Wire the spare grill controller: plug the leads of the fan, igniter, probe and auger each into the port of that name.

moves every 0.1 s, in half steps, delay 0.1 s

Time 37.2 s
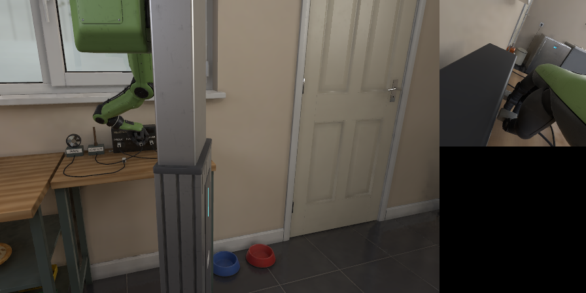C516 R405594583519594528593474525010t515534624i524559626m506560625r490543556e427521529

R496500504t502517495i498491497
Rt502518494i498490496m500492496
hold
Rt503521492i498488496m499490495
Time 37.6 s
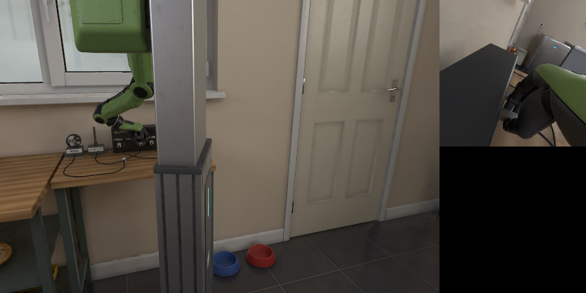C516 R405594584519594527593474525010t514534624i523559625m507559625r490543556e426521529

R494500506500498502500t504529488i498484494m499487494
R492500508t504530487m499486493
R490500512i497483493
R486500516500500504500t505529487
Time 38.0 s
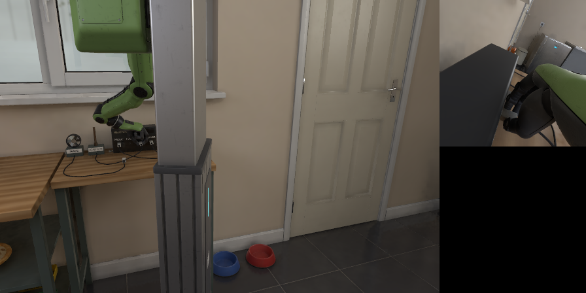C516 R405594584519594527593474526009t514535624i525559626m507559625r490543556e426521529

R484500518
R486500518500498504500
R486500520
R486500516
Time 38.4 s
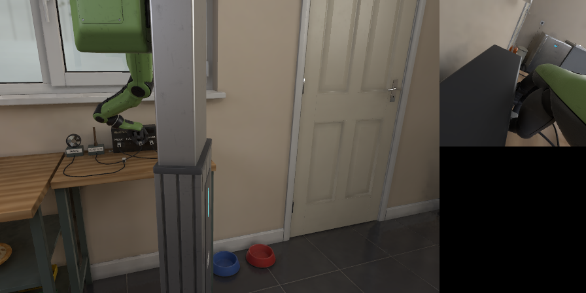C516 R404594586518595527594475525009t514536624i524559626m507560625r490543556e424521530

R486500516
R488500514
R492500508502498502500
R498500500502498500500
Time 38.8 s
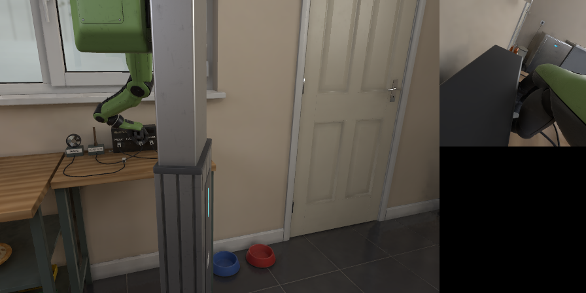C516 R404594586518595527594475525009t513536624i524559626m507560625r490543556e423520530

R502500496t506529487i497483493
R504500492500498498500
hold
hold
